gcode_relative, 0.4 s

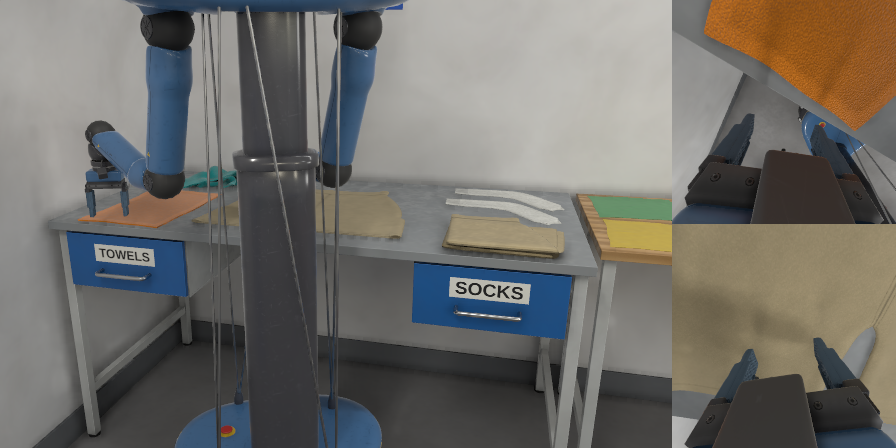R 446 -10 817, 8 -1 -100, -1 -100 0, 81. L 383 446 834, 0 0 -100, -7 -100 0, 81. Base. Camera -1396 88 1319, 94 -16 -30, -17 -99 0

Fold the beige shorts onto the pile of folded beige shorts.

T1 G91 G1 X80.7 Y-27.5 Z-2.8 A0.2 B-6.5 C-1.3 S72.0
T2 G91 G1 X12.7 Y-74.0 Z-5.7 A-0.1 B0.1 C-5.8 S72.1
